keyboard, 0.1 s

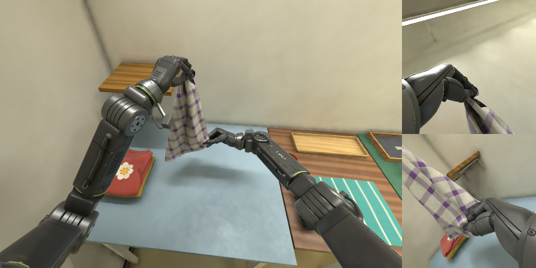R 14 503 447, -91 14 -39, -40 0 92, 0, tips 12 37 104, 18 41 105, 3 39 106, -10 38 102, -24 40 92. L -31 230 446, 53 42 74, -24 91 -34, 0, tips 11 -37 103, 18 -33 102, 5 -45 107, -8 -36 47, -18 -35 42. Base. Camera 706, 0 72 69, 100 0 0

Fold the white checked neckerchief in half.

-
